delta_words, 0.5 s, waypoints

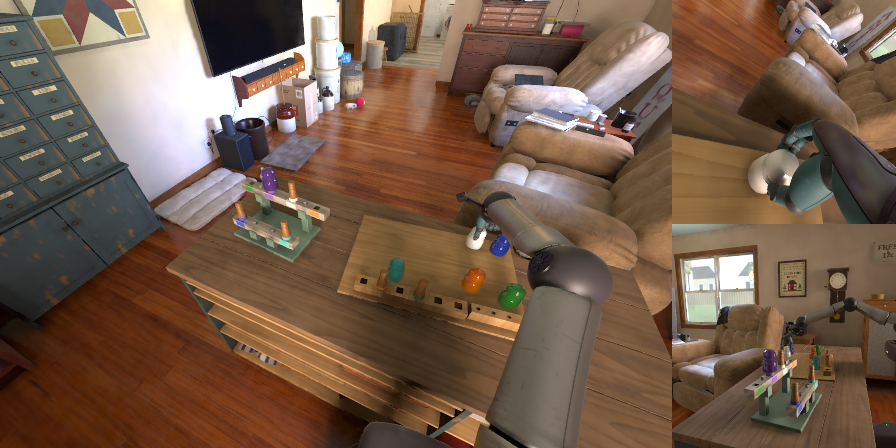R 505 665 653, 0 100 0, 63 0 78, 40, tips 15 20 124, 24 76 125, 6 75 125, -10 40 60, -21 40 54. Base. Camera 735, 0 69 72, 100 0 0

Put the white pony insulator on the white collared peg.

R up 22 close 15t502526493i499486497m499484495r499502496l500501497 B500500500
